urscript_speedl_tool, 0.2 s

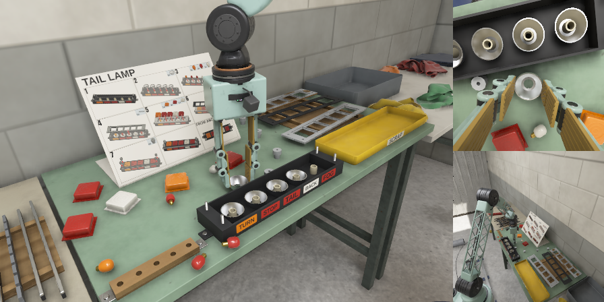R 7 404 648, 0 100 0, -95 0 -31, 48. Base. Camera 444, -2 46 89, 100 5 0

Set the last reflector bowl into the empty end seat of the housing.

speedl(in_tool([0.002, -0.001, -0.032, 0.00, 0.00, 0.00]), a=5)
rq_move(190)
set_base([0.000, 0.000, 0.00])
